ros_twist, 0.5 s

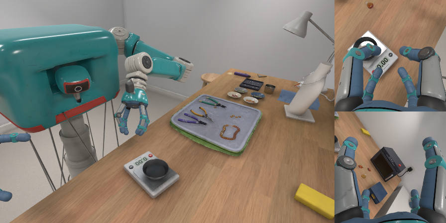R 410 -338 246, 85 52 -7, 52 -86 2, 126, tips 0 -73 123, 72 0 123, 0 72 123, -72 0 123. L 408 -30 135, 35 -57 -74, -33 -81 48, 46, tips 0 30 123, 30 0 123, 0 -30 123, -30 0 123. Camera 754 -365 480, -48 72 -50, 82 57 4

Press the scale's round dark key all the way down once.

right_twist: {linear: {x: 0.000, y: 0.000, z: 0.000}, angular: {x: 0.00, y: 0.00, z: 0.00}}
right_gripper: {position: 0.126}
right_thumb: {thumb_x: 0.000, thumb_y: 0.000, thumb_z: 0.000}
right_index: {index_x: 0.000, index_y: 0.000, index_z: 0.000}
right_middle: {middle_x: 0.000, middle_y: 0.000, middle_z: 0.000}
right_ring: {ring_x: 0.000, ring_y: 0.000, ring_z: 0.000}
left_twist: {linear: {x: -0.018, y: 0.032, z: 0.030}, angular: {x: 0.00, y: 0.00, z: 0.00}}
left_gripper: {position: 0.044}
left_thumb: {thumb_x: 0.000, thumb_y: -0.002, thumb_z: 0.001}
left_index: {index_x: -0.003, index_y: 0.000, index_z: 0.000}
left_middle: {middle_x: 0.000, middle_y: 0.002, middle_z: 0.000}
left_ring: {ring_x: 0.000, ring_y: 0.000, ring_z: 0.000}
